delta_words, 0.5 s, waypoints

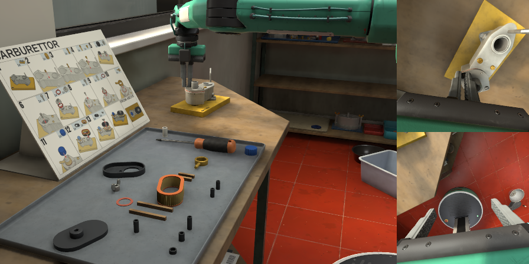R 337 145 1360, 0 100 0, 60 0 80, 110. L -34 314 1314, 0 100 1, 99 0 -17, 8. Base. Camera 404, 0 34 94, 100 -1 0

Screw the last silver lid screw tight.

R right 0 tipaway 0 L near 1 tipnear 1 cw 55 close 8 B500500500
